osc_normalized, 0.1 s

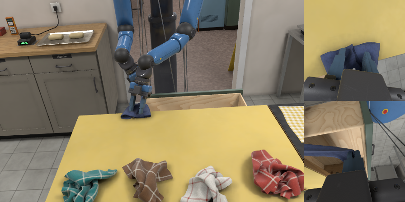R 342 -111 825, 4 46 -89, -100 1 -4, 3. L 537 -151 833, 42 -27 -87, -37 -92 11, 39. Base. Camera 1581 -21 1547, -84 -4 -54, 0 100 -7

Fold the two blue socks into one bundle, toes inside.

[0.000, 0.000, 0.000, 0.000, 0.000, 0.000, 1.00, 0.000, 0.000, 0.000, 0.000, 0.000, 0.000, 0.16, 0.000, 0.000, 0.000]
